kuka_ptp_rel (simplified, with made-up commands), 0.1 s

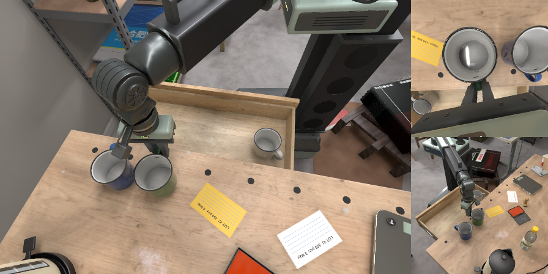R joints -53 253 0 -90 142, 516 618 218, 0 0 -100, 100 1 0, 13. Torso joints 695. Camera 352 841 710, 8 -48 -87, -100 -6 -7

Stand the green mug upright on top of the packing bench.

GRIP(0.0)
